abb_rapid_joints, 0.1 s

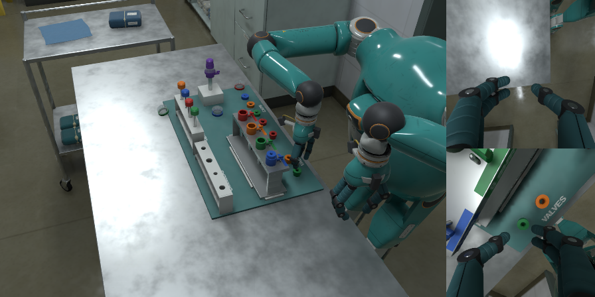R joints 94 37 -71 117 -93 91 58, 343 -9 80, 0 1 -100, -76 -65 -1, 35, tips 0 -26 146, 12 25 146, -12 26 146. L joints 95 92 -58 111 -70 102 -145, 400 337 251, 1 0 -100, -98 17 -1, 34, tips 0 26 145, 12 -25 147, -12 -25 146. Torso joints 465. Base. Camera 857 822 945, -23 -72 -65, -95 31 0
T_ROB_R: MoveAbsJ [93.5,37.5,-70.8,117.4,-93.0,90.9,58.2], vmax, fine, tool0;
T_ROB_R: g_MoveTo 34.8;
T_ROB_R: Set_thumb [0.0,-26.3,145.7];
T_ROB_R: Set_index [11.5,25.4,146.4];
T_ROB_R: Set_middle [-11.5,25.7,146.5];
T_ROB_L: MoveAbsJ [94.9,92.3,-58.4,111.2,-70.2,101.6,-145.2], vmax, fine, tool0;
T_ROB_L: g_MoveTo 34.3;
T_ROB_L: Set_thumb [0.0,26.2,145.3];
T_ROB_L: Set_index [11.5,-25.3,146.8];
T_ROB_L: Set_middle [-11.5,-25.0,146.5];
Set_torso [464.7];
Set_base [0.0,0.0,0.0];

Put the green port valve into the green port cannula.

T_ROB_R: MoveAbsJ [92.4,38.1,-71.5,118.1,-94.2,90.3,57.5], vmax, fine, tool0;
T_ROB_R: Set_thumb [0.0,-26.1,145.6];
T_ROB_R: Set_index [11.5,25.9,146.3];
T_ROB_R: Set_middle [-11.5,25.8,146.4];
T_ROB_L: g_MoveTo 34.1;
T_ROB_L: Set_index [11.5,-25.2,146.4];
T_ROB_L: Set_middle [-11.5,-24.8,146.4];
Set_base [-0.1,-0.1,0.0];
